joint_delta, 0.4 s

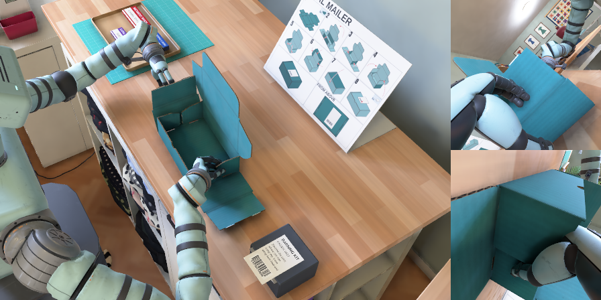R joints 48 54 -42 122 48 -52 -20, 548 -97 42, 86 -2 -52, 1 100 -2, 0, tips 15 34 104, 17 44 104, 4 43 105. L joints 49 39 -4 74 152 -109 -32, 539 191 85, -3 -65 -76, 4 76 -65, 60, tips 12 -3 104, 18 -75 106, 3 -76 105. Torso joints 221. Base. Camera 144 -790 1108, 32 54 -78, 86 -51 0

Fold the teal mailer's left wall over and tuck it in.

R487496502499474515491500t504532481i498481490m500487491 L506456480546426564509501t500500500i500500500m500500500 B500500500
